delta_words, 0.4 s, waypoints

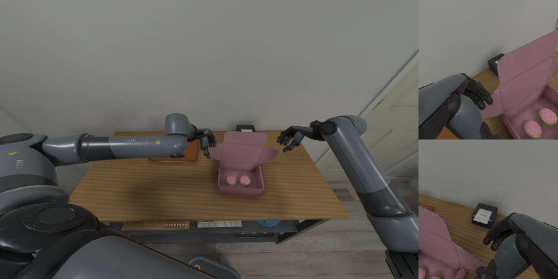R 332 458 425, -47 88 -10, 4 13 99, 40, tips 17 19 124, 26 75 125, 6 75 124, -15 75 121. L 5 463 405, 34 92 -17, -25 -8 -97, 56, tips 17 -6 124, 26 -77 125, 6 -79 125, -15 -79 121. Base. Head 18 45. Camera 696, 0 71 71, 100 0 0

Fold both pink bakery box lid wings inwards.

R left 6 down 3 away 8 tipaway 0 open 1t500500500i500500500m500500500r500500500 L left 8 up 3 away 52 tipnear 3 ccw 6 tipright 4 close 13t500489499i500506499m500505499r500504500 B500500500
